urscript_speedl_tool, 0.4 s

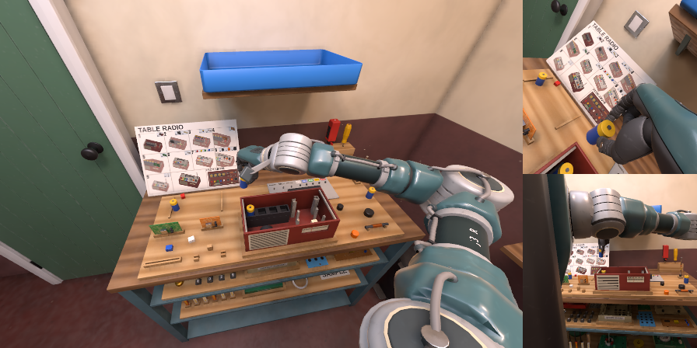R -51 382 446, -22 95 22, -60 -30 74, 11, tips 15 28 124, 15 64 125, 7 45 63, -10 43 56, -22 42 51. Base. Head -31 40. Camera 629, 0 64 77, 100 0 0

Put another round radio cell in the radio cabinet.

speedl(in_tool([-0.083, -0.130, 0.069, -0.09, 0.03, 0.01]), a=5)
rq_move(255)
set_thumb([0.000, 0.000, 0.000])
set_index([0.000, 0.000, 0.000])
set_middle([0.000, 0.000, 0.000])
set_ring([0.000, 0.000, 0.000])
set_little([0.000, 0.000, 0.000])
set_base([0.000, 0.000, 0.000])
set_head([0.00, 0.00])
